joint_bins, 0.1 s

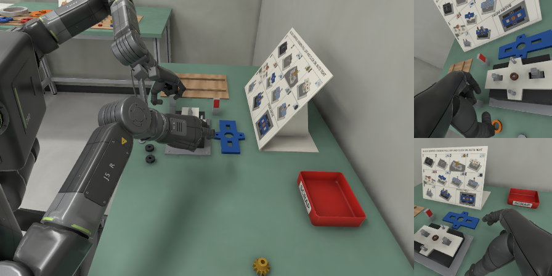R joints 71 64 -52 130 60 -63 90, 475 -151 140, 13 63 -77, 98 -19 2, 96, tips 15 -12 123, 24 105 124, 6 106 125, -10 40 66, -21 39 60. L joints 120 23 -105 116 74 -94 111, 458 76 100, -3 8 -100, -93 -36 0, 24, tips 16 -20 107, 16 -74 108, 6 -44 74, -10 -40 66, -21 -39 60. Torso joints 212. Base. Camera 378 -688 557, 22 76 -62, 97 -24 4

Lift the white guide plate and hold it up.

128 128 128 128 128 128 128 255 128 128 128 128 128 128 128 128 128 128 128 128 128 128 128 128 128 128 127 128 128 127 64 128 128 128 128 128 128 128 128 128 128 128 128 128 128 128 128 128 128 128
